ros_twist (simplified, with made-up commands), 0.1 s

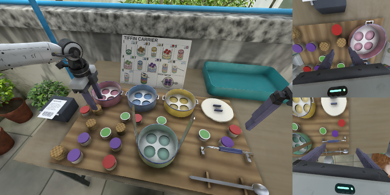R 362 -344 224, 0 0 -100, -26 -97 0, 128. L 516 289 104, 0 -6 -100, 100 1 0, 60. Base. Camera 150 9 548, 69 8 -72, 11 -99 0

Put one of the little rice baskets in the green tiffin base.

right_twist: {linear: {x: 0.000, y: 0.000, z: 0.000}, angular: {x: 0.00, y: 0.00, z: 0.00}}
right_gripper: {position: 0.128}
left_twist: {linear: {x: 0.006, y: 0.038, z: -0.011}, angular: {x: -0.11, y: -0.01, z: 1.27}}
left_gripper: {position: 0.060}
cmd_vel: {linear: {x: 0.000, y: 0.000}, angular: {z: 0.00}}
